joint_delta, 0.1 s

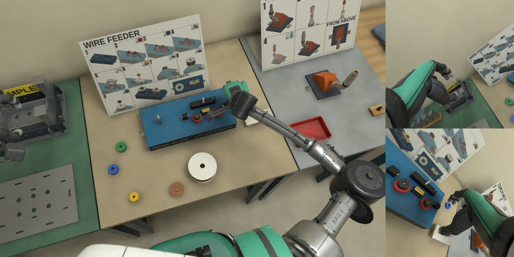R joints 63 68 -67 106 42 -63 41, 549 -345 123, 4 -23 -97, 100 0 4, 75, tips 15 1 124, 24 91 126, 6 91 125, -10 41 66, -22 39 59. L joints 90 66 -48 123 -115 83 -134, 488 219 444, 37 -3 -93, -92 8 -37, 43, tips 15 -18 124, 24 -76 126, 6 -76 126, -10 -40 66, -22 -39 60. Torso joints 293. Camera 111 -97 986, 41 -9 -91, -28 -96 -3

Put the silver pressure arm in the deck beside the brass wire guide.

R456594518442677644388486t500514500i500493500m500493499r500500498l501500499 L498499498497498498499501t500500500i500499500m500500500r500500500l500500500
